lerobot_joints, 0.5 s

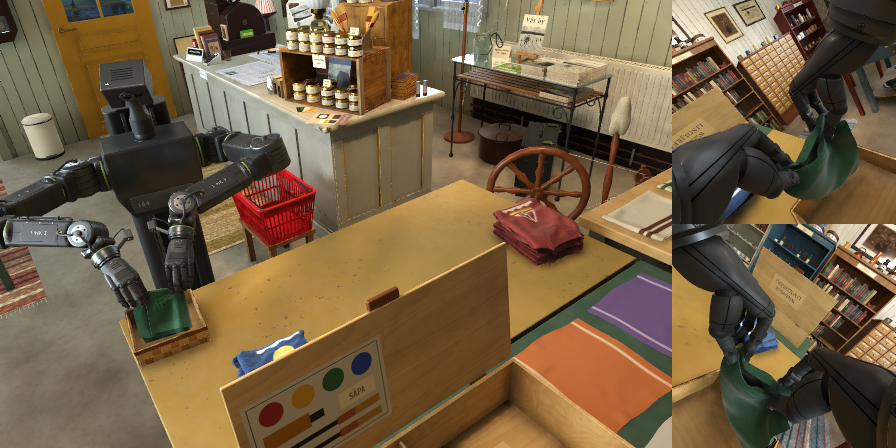R joints 96 52 -95 109 57 -48 57, 589 -132 154, 21 19 -96, 93 28 25, 2, tips 17 31 104, 19 47 107, 5 43 104, -9 34 99, -24 40 92. L joints 102 21 -102 100 49 -55 83, 581 -56 154, 20 -21 -96, -93 27 -26, 4, tips 16 -32 104, 18 -48 107, 4 -50 105, -10 -39 103, -23 -41 92. Torso joints 625. Base. Camera 1647 -76 888, -79 34 -52, 43 90 -8
{"right_j1.pos": 95.9, "right_j2.pos": 51.7, "right_j3.pos": -94.8, "right_j4.pos": 109.4, "right_j5.pos": 57.1, "right_j6.pos": -47.9, "right_j7.pos": 56.7, "right_grip.pos": 2, "right_thumb_x.pos": 16.8, "right_thumb_y.pos": 30.9, "right_thumb_z.pos": 104.4, "right_index_x.pos": 18.9, "right_index_y.pos": 47.0, "right_index_z.pos": 106.9, "right_middle_x.pos": 5.1, "right_middle_y.pos": 43.1, "right_middle_z.pos": 104.1, "right_ring_x.pos": -9.2, "right_ring_y.pos": 34.2, "right_ring_z.pos": 99.2, "right_little_x.pos": -23.6, "right_little_y.pos": 40.2, "right_little_z.pos": 91.7, "left_j1.pos": 101.9, "left_j2.pos": 21.1, "left_j3.pos": -102.0, "left_j4.pos": 99.7, "left_j5.pos": 49.5, "left_j6.pos": -54.5, "left_j7.pos": 83.0, "left_grip.pos": 5, "left_thumb_x.pos": 15.6, "left_thumb_y.pos": -31.8, "left_thumb_z.pos": 104.4, "left_index_x.pos": 18.2, "left_index_y.pos": -47.8, "left_index_z.pos": 107.0, "left_middle_x.pos": 3.6, "left_middle_y.pos": -49.7, "left_middle_z.pos": 105.2, "left_ring_x.pos": -10.5, "left_ring_y.pos": -39.0, "left_ring_z.pos": 102.5, "left_little_x.pos": -23.1, "left_little_y.pos": -41.2, "left_little_z.pos": 92.2, "t1.pos": 625.2, "forward.pos": 0.0, "left.pos": 0.0, "turn_left.pos": 0.0}

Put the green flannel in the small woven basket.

{"right_j1.pos": 90.6, "right_j2.pos": 52.2, "right_j3.pos": -95.3, "right_j4.pos": 110.5, "right_j5.pos": 45.8, "right_j6.pos": -44.5, "right_j7.pos": 62.5, "right_grip.pos": 0, "right_thumb_x.pos": 19.5, "right_thumb_y.pos": 70.1, "right_thumb_z.pos": 79.3, "right_index_x.pos": 14.7, "right_index_y.pos": 17.9, "right_index_z.pos": 91.7, "right_middle_x.pos": 3.7, "right_middle_y.pos": 34.5, "right_middle_z.pos": 98.9, "right_ring_x.pos": -8.9, "right_ring_y.pos": 34.7, "right_ring_z.pos": 100.1, "right_little_x.pos": -23.4, "right_little_y.pos": 40.5, "right_little_z.pos": 91.7, "left_j1.pos": 97.5, "left_j2.pos": 21.0, "left_j3.pos": -103.4, "left_j4.pos": 100.7, "left_j5.pos": 39.1, "left_j6.pos": -54.5, "left_j7.pos": 87.5, "left_grip.pos": 0, "left_thumb_x.pos": 18.7, "left_thumb_y.pos": -71.0, "left_thumb_z.pos": 79.1, "left_index_x.pos": 15.0, "left_index_y.pos": -17.8, "left_index_z.pos": 92.0, "left_middle_x.pos": 4.1, "left_middle_y.pos": -38.1, "left_middle_z.pos": 99.3, "left_ring_x.pos": -10.5, "left_ring_y.pos": -39.0, "left_ring_z.pos": 102.5, "left_little_x.pos": -23.0, "left_little_y.pos": -41.6, "left_little_z.pos": 92.2, "t1.pos": 625.0, "forward.pos": 0.0, "left.pos": 0.2, "turn_left.pos": 0.0}
